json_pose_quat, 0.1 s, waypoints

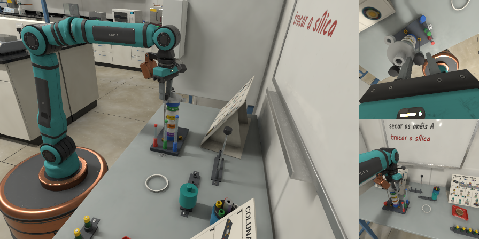R 673 -39 248, 0 0 -100, -36 -93 0, 36. Camera 855 -831 588, -12 87 -49, 98 18 7
{"arm": {"position": [0.673, -0.039, 0.248], "rotation": [0.002, -0.983, 0.185, -0.002], "gripper": 0.036}}

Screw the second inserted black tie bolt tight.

{"arm": {"position": [0.674, -0.039, 0.248], "rotation": [0.002, -0.980, 0.198, -0.001], "gripper": 0.018}}
